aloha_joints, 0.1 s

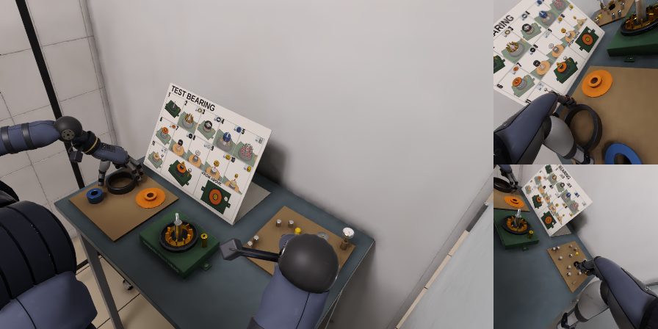R joints -16 44 41 126 68 -90 -15, 371 -422 1033, 0 -1 -100, 94 34 0, 96, tips 15 -12 123, 21 106 124, 4 106 125, -13 107 122, -28 104 102. L joints 24 44 -39 100 52 -55 -7, 519 203 862, 0 0 -100, -77 64 0, 96, tips 15 11 123, 24 -104 125, 6 -105 125, -10 -40 66, -22 -39 60. Torso joints 780. Base. Camera 20 -510 1568, 70 37 -62, 51 -86 6
[0.415, 0.765, -0.678, 1.743, 0.916, -0.960, -0.118, 1.00, 0.015, 0.011, 0.123, 0.024, -0.104, 0.125, 0.006, -0.105, 0.125, -0.010, -0.040, 0.066, -0.022, -0.039, 0.060, -0.284, 0.761, 0.709, 2.203, 1.189, -1.578, -0.253, 1.00, 0.015, -0.012, 0.123, 0.021, 0.106, 0.124, 0.004, 0.106, 0.125, -0.013, 0.107, 0.122, -0.028, 0.104, 0.102, 0.780, 0.000, 0.000, 0.000]

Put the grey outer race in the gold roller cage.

[0.415, 0.765, -0.678, 1.743, 0.916, -0.960, -0.119, 0.90, 0.015, 0.002, 0.124, 0.024, -0.096, 0.126, 0.006, -0.100, 0.125, -0.010, -0.041, 0.066, -0.021, -0.039, 0.059, -0.284, 0.761, 0.709, 2.203, 1.189, -1.578, -0.253, 1.00, 0.015, -0.012, 0.123, 0.021, 0.106, 0.124, 0.004, 0.106, 0.125, -0.013, 0.107, 0.122, -0.028, 0.104, 0.102, 0.780, 0.000, 0.000, 0.000]
